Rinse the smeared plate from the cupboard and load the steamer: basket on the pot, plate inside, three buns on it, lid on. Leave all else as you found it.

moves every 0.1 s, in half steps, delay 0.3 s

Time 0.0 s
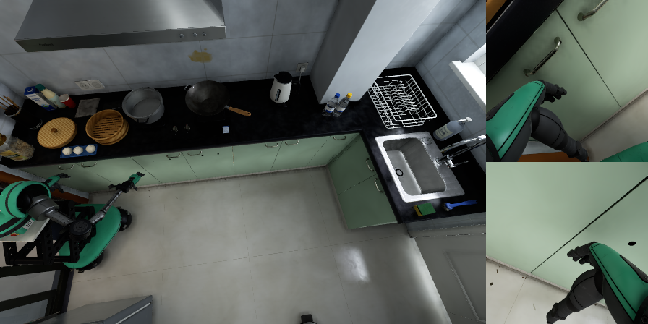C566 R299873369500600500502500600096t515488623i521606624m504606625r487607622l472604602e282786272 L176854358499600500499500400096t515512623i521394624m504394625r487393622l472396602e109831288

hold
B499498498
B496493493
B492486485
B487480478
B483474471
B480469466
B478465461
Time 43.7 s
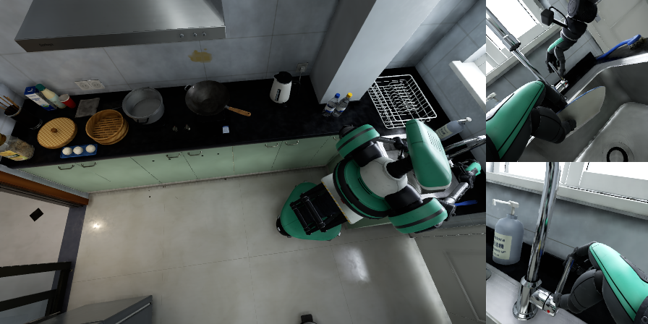C566 R859786373530575559581448526050t515514625i521579626m504579625r488579622l473582609e755750293 L800804386551584483420554528000t516465623i521451624m504453623r487453622l472449609e675769417

R455500493 L474496499
R460496493 L481494492
R461502494 L488496481l500502499
R463504497i500497500 L497496472
R473504497 L508498474
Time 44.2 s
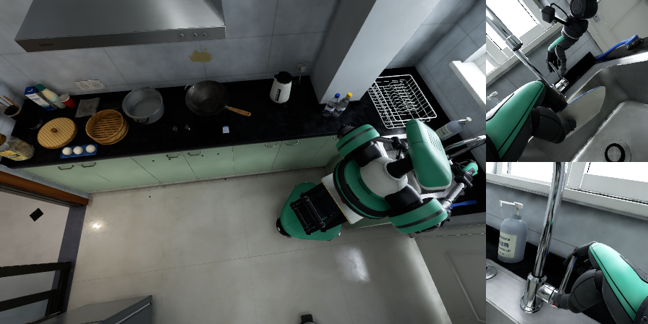C566 R854786373530575559581448526051t515514625i521581625m504579625r488579622l473582609e752758287 L797804386551584484420554528000t516465623i521451624m504453623r487453622l472449609e671770418

R487502500i501496500 L521496484
R502498503i501496500 L526494498499500498500
R512492503i501495500 L524494509
R507466502 L517496522
R492438499i499500500 L510496530
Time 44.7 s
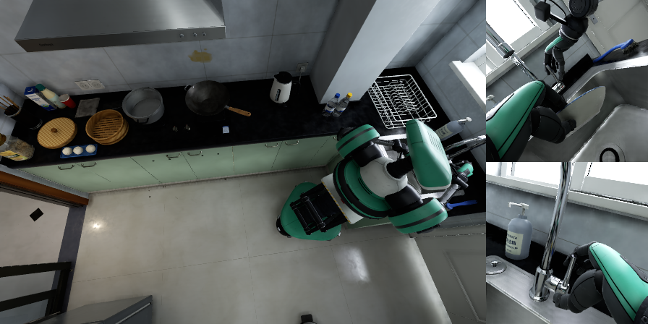C566 R847787372530575559581448525051t515514625i521581625m504580625r488579622l473582609e747765283 L798804381551584483420554528000t516465623i521451624m504453623r487453622l472449609e672772415

R476432498493498498500i499502500 L499496533
R466446495485496496500 L488494531
R464470492476494495500 L478496524
R461496491468492494500 L472496516
R460510493465492493500 L471498501
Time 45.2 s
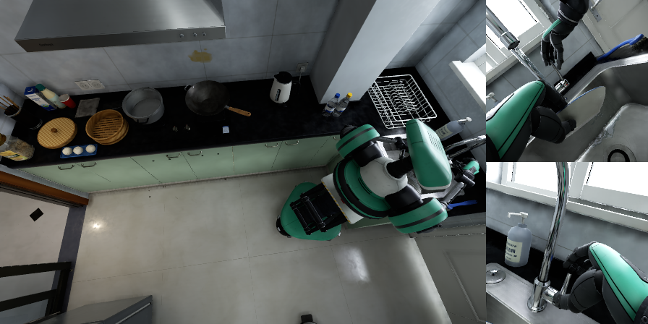C566 R846777372530576558581448527049t515514625i521578625m504579625r488579622l473582609e748764282 L802804387551584483420554528000t516465623i521451624m504453623r487453622l472449609e677767418

R460512493466492495500 L472498489
R462516493469492495500 L478496477
R470520493471492494500 L487496470
R489536496479494496500 L499496466
R511550502 L511496467
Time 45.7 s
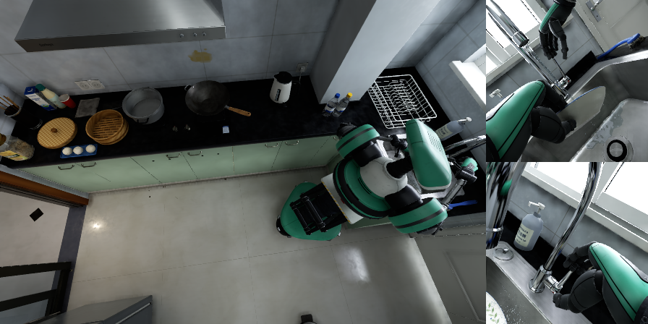C566 R836775369531587537576454545050t515514625i521579625m504579625r488579622l473582609e748765278 L795804389551584483420554528000t516465623i521451624m504453623r487453622l472449609e670768421

R522556503498500501500 L518498474
R522550503 L526496485
R514532502 L527496500
R506512501 L524496509
L517494522
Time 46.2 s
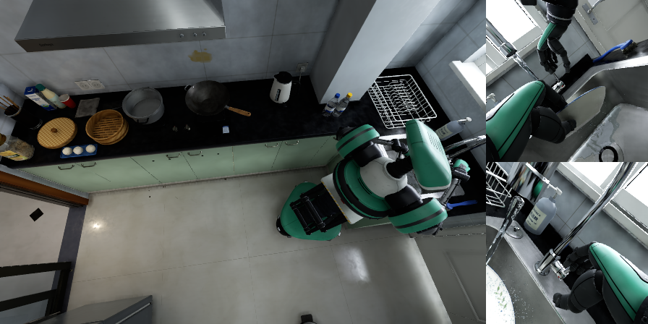C566 R835786368532591525573459555050t515514625i521579625m504579625r488579622l473582609e747765278 L796804381551584483420554528000t516465623i521451624m504453623r487453622l472449609e671772416

L510494530
R497498500 L498496534t504464482i498520491m501507497r501505497
L488496531
L480496523
L474496515i498522489m500507496
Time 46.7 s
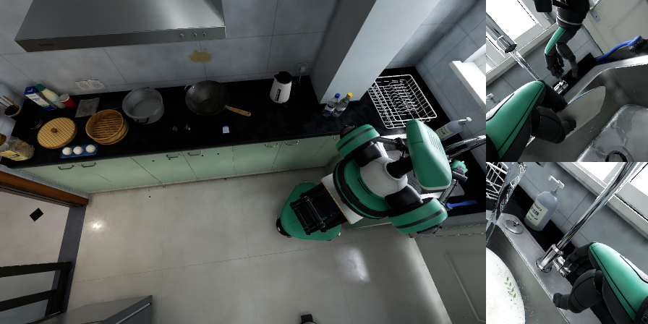C566 R837791368532591525573459555050t515514625i521579625m504579625r488579622l473582609e747765280 L802804385551584483420554528000t516465623i521451624m504453623r487453622l472449609e677768417

L470496500
L472498489
L479498478
L489496471
L499496466
